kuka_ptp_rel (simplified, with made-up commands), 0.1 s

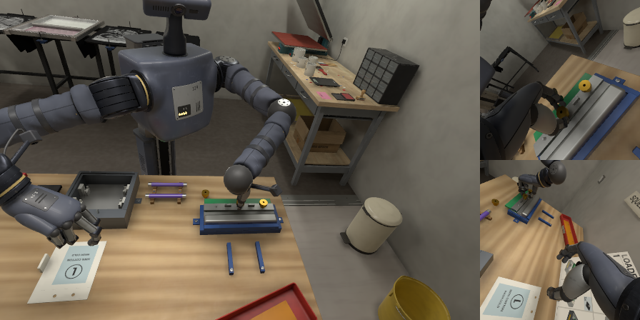R joints 122 116 -99 118 107 -82 -32, 327 -463 200, 0 0 -100, 80 60 0, 62, tips 15 8 125, 24 86 125, 6 86 125, -10 40 66, -22 39 60. L joints 87 -7 -100 71 103 -115 -159, 433 -35 67, -1 0 -100, 52 -86 0, 20, tips 16 -29 124, 24 -64 125, 6 -64 125, -10 -43 56, -22 -42 51. Torso joints 700. Base. Camera 733 -495 670, -46 64 -61, 74 66 13

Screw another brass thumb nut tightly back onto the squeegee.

R: GRIP(62.8)
L: GRIP(5.6)
L: SET_thumb({thumb_x 0.8, thumb_y 3.7, thumb_z 0.5})
L: SET_middle({middle_x 0.0, middle_y -2.1, middle_z 0.5})
